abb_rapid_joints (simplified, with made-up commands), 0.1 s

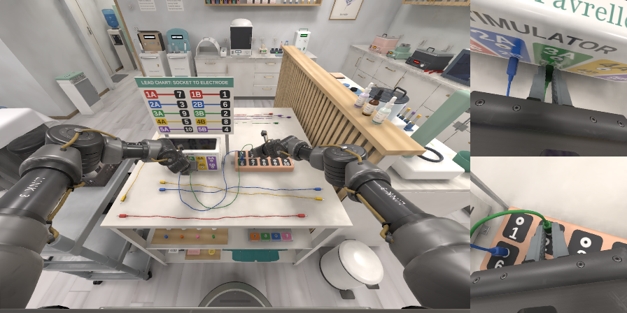R joints 73 12 -107 44 -16 -2 -85, 799 -106 68, 64 37 -67, 50 -86 0, 12. L joints 84 25 -122 80 -35 -27 -38, 683 237 48, 55 0 -84, 0 -100 0, 12. Torso joints 855. Base. Head 0 45. Camera 132 0 693, 71 0 -71, 0 -100 0
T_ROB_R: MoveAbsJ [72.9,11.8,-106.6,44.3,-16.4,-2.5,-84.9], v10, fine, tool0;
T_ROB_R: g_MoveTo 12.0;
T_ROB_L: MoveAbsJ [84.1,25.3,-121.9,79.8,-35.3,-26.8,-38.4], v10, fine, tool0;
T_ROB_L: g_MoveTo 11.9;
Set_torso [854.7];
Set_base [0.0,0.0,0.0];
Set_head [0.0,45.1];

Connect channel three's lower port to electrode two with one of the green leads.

T_ROB_R: MoveAbsJ [73.1,12.0,-106.6,44.7,-16.6,-2.6,-84.8], v20, fine, tool0;
T_ROB_R: g_MoveTo 27.0;
T_ROB_L: MoveAbsJ [84.1,25.5,-122.0,80.3,-35.3,-27.1,-38.3], v20, fine, tool0;
T_ROB_L: g_MoveTo 26.9;
Set_head [0.1,45.1];
